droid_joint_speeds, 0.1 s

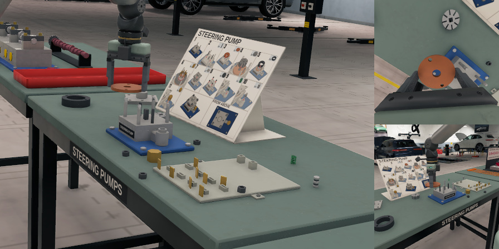R joints -3 28 16 97 -9 56 -20, 551 138 122, 0 0 -100, 67 -74 0, 92. Torso joints 516. Base. Camera -196 -1389 460, 51 82 -25, 86 -51 7

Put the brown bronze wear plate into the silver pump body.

[0.55, -0.08, 0.24, 0.01, -0.07, 0.12, -1.41, 0.26, 0.001, 0.000, 0.000, 0.00]
